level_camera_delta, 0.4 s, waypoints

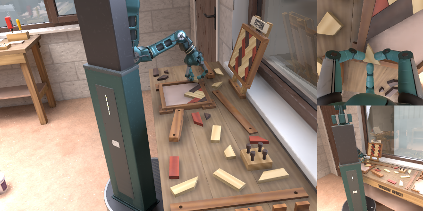R 130 640 1418, 0 100 3, -98 0 18, 24, tips 0 -22 136, 17 10 136, -17 10 137. Base. Camera 1479, -5 48 88, 100 10 0

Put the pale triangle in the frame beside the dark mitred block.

R502515501500500500496t500501499i497498499m502499499 B500500500
